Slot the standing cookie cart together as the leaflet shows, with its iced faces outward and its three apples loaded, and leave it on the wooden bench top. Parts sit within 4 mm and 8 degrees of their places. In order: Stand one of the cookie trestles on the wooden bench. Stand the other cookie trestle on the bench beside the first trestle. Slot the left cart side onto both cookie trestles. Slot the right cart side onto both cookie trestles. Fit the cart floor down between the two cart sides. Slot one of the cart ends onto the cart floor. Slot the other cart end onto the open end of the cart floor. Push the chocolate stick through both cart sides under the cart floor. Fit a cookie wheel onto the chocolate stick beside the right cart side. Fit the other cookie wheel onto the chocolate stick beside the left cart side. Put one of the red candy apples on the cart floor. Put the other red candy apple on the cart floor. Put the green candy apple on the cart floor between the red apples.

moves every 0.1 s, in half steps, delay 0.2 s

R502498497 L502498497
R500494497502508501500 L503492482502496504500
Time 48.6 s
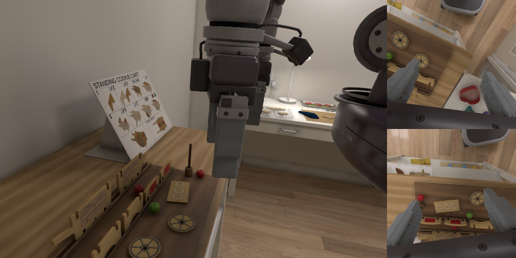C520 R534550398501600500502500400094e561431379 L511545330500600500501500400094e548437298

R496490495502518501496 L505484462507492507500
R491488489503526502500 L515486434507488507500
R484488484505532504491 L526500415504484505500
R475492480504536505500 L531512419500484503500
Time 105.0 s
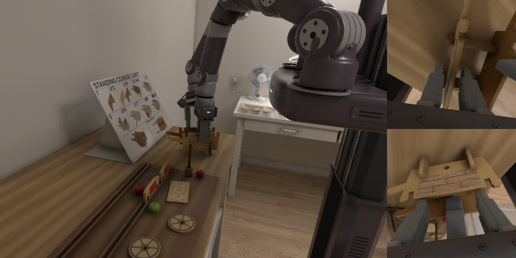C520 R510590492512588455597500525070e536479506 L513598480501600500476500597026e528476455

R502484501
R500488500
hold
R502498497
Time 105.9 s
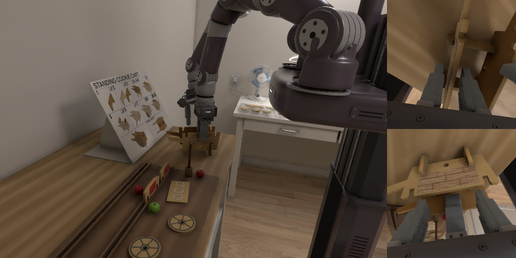C520 R510586493512588455597500525070e538476506 L513594480500600500476500597026e529473454

R500476507 L491468430505472504514
R499488502 L480480422508468506500
L472490419508464506511
L471496417506464505500
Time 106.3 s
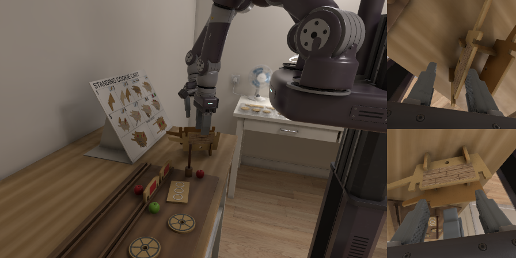C520 R509581495512588455597500525070e539473507 L511587469498600504462496592047e527463445

L475502418505464504510
L481506417502464501500
L486510416500464497507
L488514417499464494500
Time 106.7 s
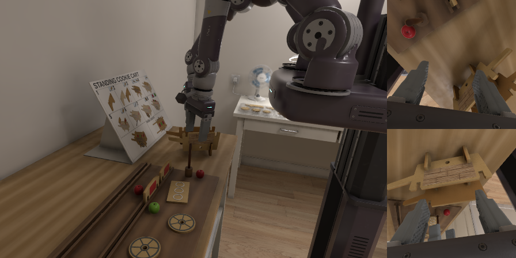C520 R509581496512588455597500525070e539473507 L505586450493600507436490576068e521461435

L494516419497462493500
L496518423499462492500
Re501502498 L500520428497464490500e468518459
L502522432496466492500
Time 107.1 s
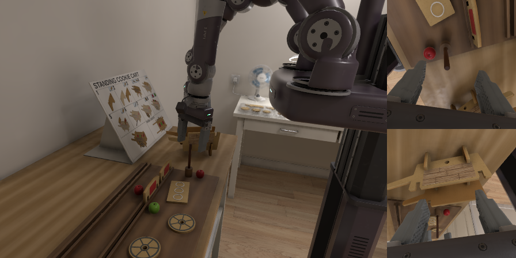C520 R509581496512588455597500525070e539473507 L502589434496600503417495556075e518463424

L499526436496464492500
L498528442496464492500
L493530448496464495500
L487536453498464499500
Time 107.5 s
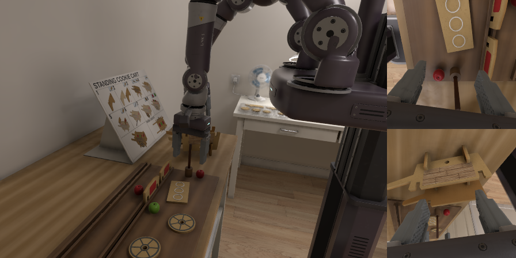C520 R509581495512588455597500525070e539473507 L502595420502600501405502532075e510467416

L481536462499468502500
L477532471499474504500
L481524482501482506500
L493510493
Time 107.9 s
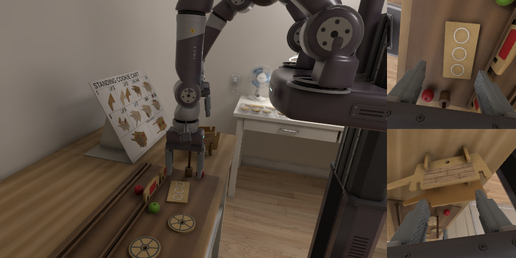C520 R509581495512588455597500525070e539473507 L497602412502600500400502508075e505475409

L501500498499498502500
hold
hold
hold
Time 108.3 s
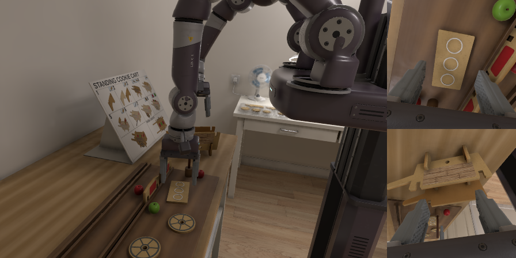C520 R509581495512588455597500525070e539473507 L496604411501600500400501504075e505477408

hold
L502518497500500503497
L504534495
L504532495499500502497
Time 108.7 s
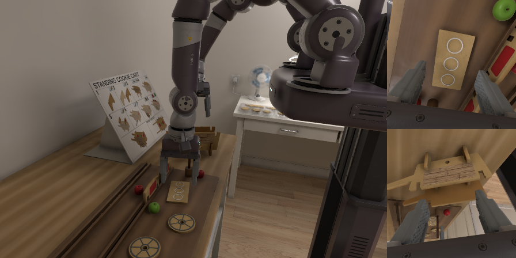C520 R509581495512588455597500525070e539473507 L496605411500600500400500505072e505478408

L502522497
L501516498500500500497
L501512498
L503508500
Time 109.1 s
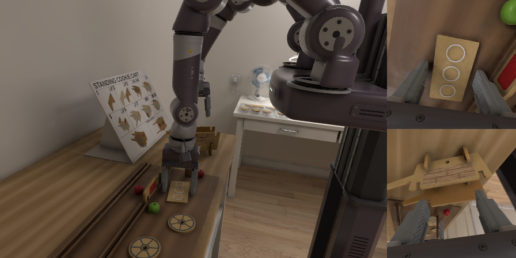C520 R509581495512588455597500525070e539473507 L496611410500600500400500505066e505484408

hold
hold
hold
hold
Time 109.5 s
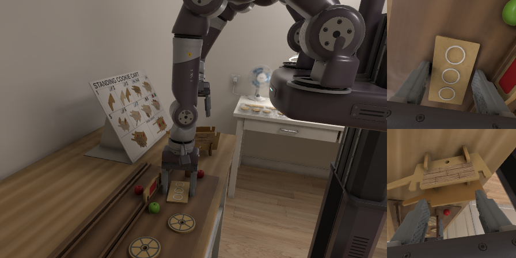C520 R509581495512588455597500525070e539473507 L496612410500600500400500505066e505485408

L503502500500500500497
hold
L503500500500500503497
L503500500500500503497
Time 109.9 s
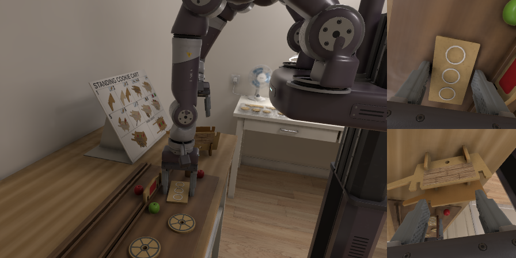C520 R509581495512588455597500525070e539473507 L496612410500600500400500505063e504485408

L501502498500500500500
L500502500500500500497
hold
L498502499500500503497
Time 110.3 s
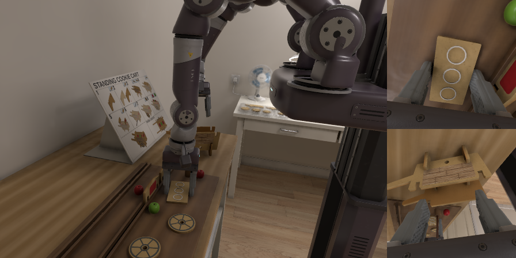C520 R509581495512588455597500525070e539473507 L497612410500600500400500505057e505485408

hold
L497502500500500500497
hold
L497502500500500503497
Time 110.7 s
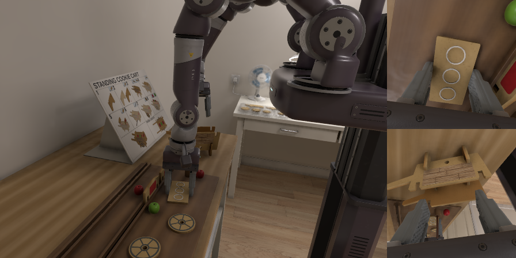C520 R509581495512588455597500525070e539473507 L497612410500600500400500505054e505485408

L498502499500500503497
L498502499500500500497
hold
L498502499500500503497
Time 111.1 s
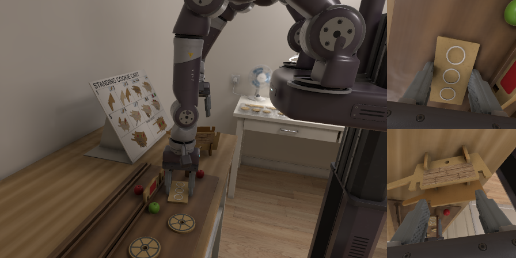C520 R509581495512588455597500525070e539473507 L497612410501600500400501505052e504485408

hold
L498502499500500500497
L498502499500500500500
hold
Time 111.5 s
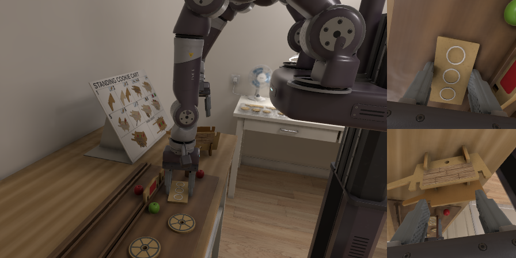C520 R509581495512588455597500525070e539473507 L496612410500600500400500505052e504485408

hold
R499484492506510499500 L500476500500500503500
R494470484513520499500 L504448498
R495464477516528499500 L519426494
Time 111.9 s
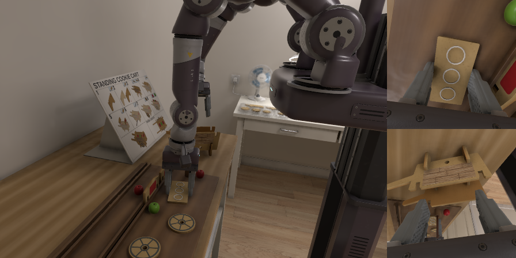C520 R508579495510590457598498520070e540472506 L496609410499600500400499505052e505483408

R494466471518532498494 L534420490498500499500
R491474469518532498500 L545438488498500496500
R487482466518532498494 L545462488497502493500
R487488466518532498500 L530484492497502493500
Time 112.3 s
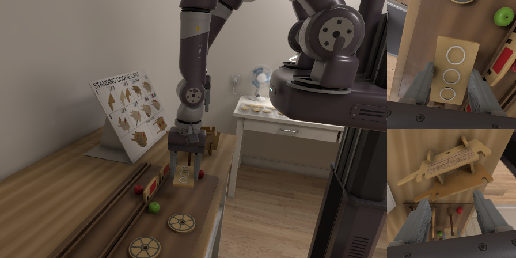C520 R507573489503594467600496499064e544462498 L502596409500600499400500505052e510468407

R487492466518532496494
R490498466518532496500
R493502465518534498494
R496500468518534498500
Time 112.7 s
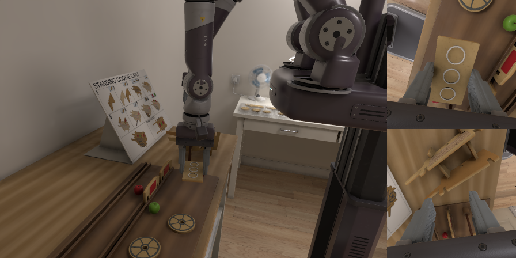C520 R504572482499598481597496475052e544458490 L505594408503600498400503506052e509466407

R502500470518532498494
R505502476518532498500
R508504489514534501494
R520516527507534507500
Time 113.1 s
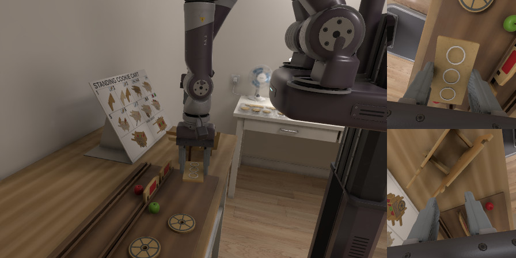C520 R503572476497600496588500452040e543457481 L505594408503600498400503506052e509466407

R529526563502530514494
R524520552499520512500
R512506521499508504495
hold
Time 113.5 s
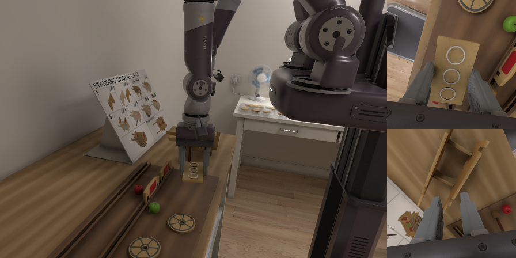C520 R508577484490599500576507435023e545457484 L505594408503600498400503506052e509466407

R500498500
L501498498
R502498501500500500497
R516508522499508504500
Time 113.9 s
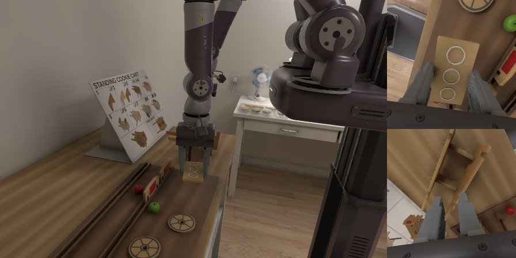C520 R507577484490600500575507435023e545457484 L505594408503600498400503506052e509466407

R537522548497522510500
R550530558493532513500
R554530549489534512500
R551526532484532508500e439498554
